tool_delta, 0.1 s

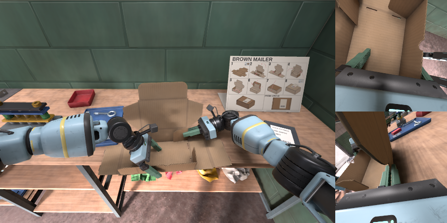R 80 486 426, -96 25 -15, -10 21 97, 4. L -37 505 302, 57 82 -5, 3 -8 -100, 109. Base. Head 0 40. Camera 528, 0 64 77, 100 0 0

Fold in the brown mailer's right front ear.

R499497502494499483497 L501501501497500499501 B500500500 E500500
